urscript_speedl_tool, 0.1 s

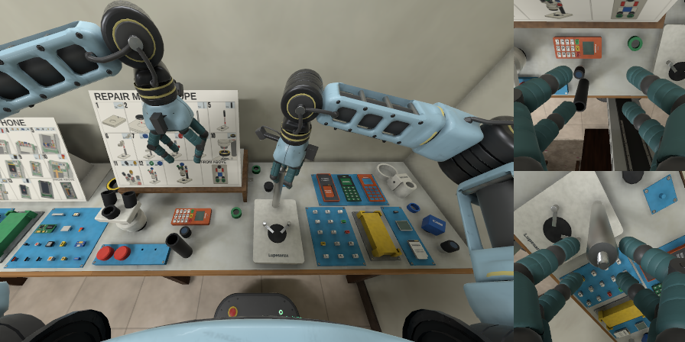R 80 362 287, 2 100 2, 49 -3 87, 32, tips 19 -24 131, 19 25 131, -19 24 131, -19 -24 131. L -168 282 292, 0 100 0, 100 0 0, 45, tips 19 31 131, 19 -30 131, -19 -30 131, -19 30 131. Base. Head 0 50. Camera 1369, 0 77 64, 100 0 0

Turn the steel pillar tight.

speedl(in_tool([-0.004, 0.014, -0.003, -0.03, 0.03, -0.63]), a=5) # right
rq_move(182) # right
set_thumb([0.000, 0.000, 0.000]) # right
set_index([0.000, 0.000, 0.000]) # right
set_middle([0.000, 0.000, 0.000]) # right
set_ring([0.000, 0.000, 0.000]) # right
speedl(in_tool([0.000, 0.000, 0.000, 0.00, 0.00, 0.00]), a=5) # left
rq_move(153) # left
set_thumb([0.000, 0.000, 0.000]) # left
set_index([0.000, 0.000, 0.000]) # left
set_middle([0.000, 0.000, 0.000]) # left
set_ring([0.000, 0.000, 0.000]) # left
set_base([0.000, 0.000, 0.00])
set_head([0.00, 0.00])
